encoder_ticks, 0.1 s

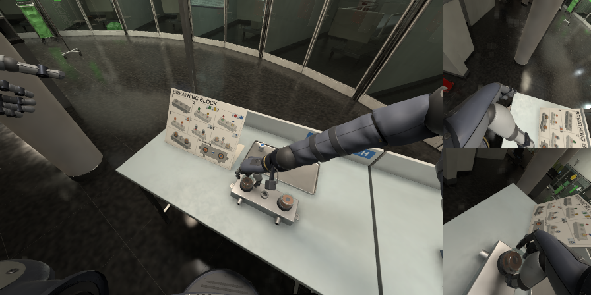R joints 108 20 -147 103 45 -2 56, 487 -48 93, 1 0 -100, 38 92 0, 39, tips 15 10 124, 15 83 126, 7 44 75, -10 40 66, -21 39 60. L joints 36 112 4 128 95 -92 149, 393 412 507, 71 -27 -65, 6 -90 43, 96, tips 15 12 123, 21 -106 124, 4 -106 125, -13 -107 122, -28 -104 102. Torso joints 770. Base. Camera 130 13 661, 68 8 -73, 12 -99 0
3273,2276,378,3223,2561,2028,2689,39,15,10,124,15,83,126,7,44,75,-10,40,66,-21,39,60,2454,3327,2088,3505,3133,1002,3741,96,15,12,123,21,-106,124,4,-106,125,-13,-107,122,-28,-104,102,770,0,0,2048

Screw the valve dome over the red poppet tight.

3273,2272,378,3221,2564,2030,2691,39,15,10,124,15,84,126,7,44,75,-10,40,66,-22,39,59,2458,3324,2083,3504,3131,1001,3739,96,15,12,123,21,-106,124,4,-106,125,-13,-107,122,-28,-104,102,770,0,0,2048
